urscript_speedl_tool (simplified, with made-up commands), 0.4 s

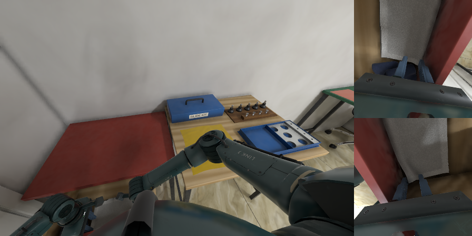R -136 663 144, -1 100 -6, -21 6 98, 30. L -358 658 92, 4 100 -5, 22 -6 -97, 30. Base. Camera 1380, 0 65 76, 100 0 0

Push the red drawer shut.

right: speedl(in_tool([-0.039, 0.006, -0.184, -0.10, 0.06, -0.01]), a=5)
right: rq_move(186)
left: speedl(in_tool([-0.010, 0.023, -0.154, 0.05, -0.07, 0.09]), a=5)
left: rq_move(255)
set_base([0.000, 0.000, 0.000])
